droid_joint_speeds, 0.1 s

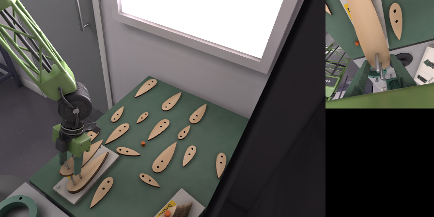R joints 11 29 128 -29 36 -36, 599 -180 128, -21 -25 -95, 77 -64 0, 54. Torso joints 605. Camera 814 -639 827, 11 71 -70, 99 -11 4

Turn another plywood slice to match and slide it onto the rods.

[-0.22, 0.25, -0.08, -0.54, 0.48, 0.68, 0.52, 0.000]
